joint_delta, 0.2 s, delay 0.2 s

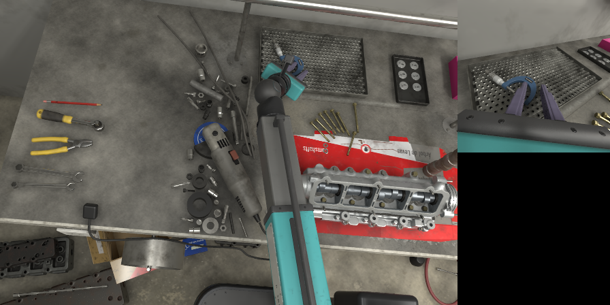R joints 82 82 220 128 46 68, 20 -910 939, -48 -69 -54, -82 57 0, 34. Torso joints 673. Camera 306 -217 1941, -7 -35 -93, -99 -7 10

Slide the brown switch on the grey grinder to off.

R499517494512512483500
